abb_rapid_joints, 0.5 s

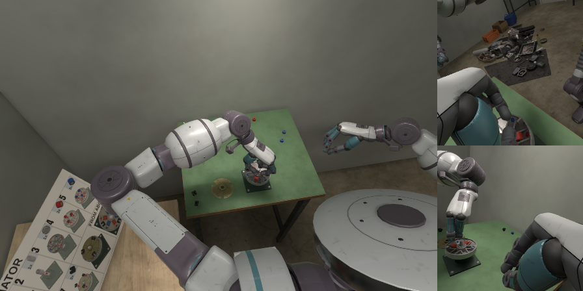R joints 50 76 -21 126 108 -46 -3, 565 -222 185, -8 50 -86, 75 60 28, 0, tips 20 51 152, 30 65 155, 6 64 154. L joints 109 47 -85 114 115 -71 -48, 540 59 108, -12 6 -99, 37 93 1, 3, tips 24 -41 133, 27 -75 135, 9 -54 93. Torso joints 428. Base. Camera 45 285 1029, 58 -8 -81, -13 -99 0
T_ROB_R: MoveAbsJ [50.5,76.0,-21.5,125.9,108.0,-45.7,-2.7], vmax, fine, tool0;
T_ROB_R: g_MoveTo 0.0;
T_ROB_R: Set_thumb [20.2,50.8,152.2];
T_ROB_R: Set_index [30.0,65.1,154.5];
T_ROB_R: Set_middle [5.5,63.5,154.2];
T_ROB_L: MoveAbsJ [108.5,47.0,-85.0,114.0,115.2,-70.5,-47.6], vmax, fine, tool0;
T_ROB_L: g_MoveTo 3.2;
T_ROB_L: Set_thumb [24.4,-40.9,132.8];
T_ROB_L: Set_index [26.5,-75.1,135.4];
T_ROB_L: Set_middle [8.8,-53.9,92.5];
Set_torso [428.3];
Set_base [0.0,0.0,0.0];

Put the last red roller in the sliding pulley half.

T_ROB_R: MoveAbsJ [50.5,76.0,-21.5,125.8,108.0,-45.7,-2.7], vmax, fine, tool0;
T_ROB_R: Set_thumb [20.6,52.9,151.6];
T_ROB_R: Set_index [30.2,63.0,154.5];
T_ROB_R: Set_middle [6.0,62.8,153.7];
T_ROB_L: MoveAbsJ [109.6,46.3,-83.5,112.6,114.1,-69.4,-45.4], vmax, fine, tool0;
T_ROB_L: g_MoveTo 14.1;
T_ROB_L: Set_thumb [24.4,-33.7,132.9];
T_ROB_L: Set_index [25.5,-82.5,135.4];
T_ROB_L: Set_middle [8.8,-54.0,92.7];
Set_base [0.0,0.1,0.0];
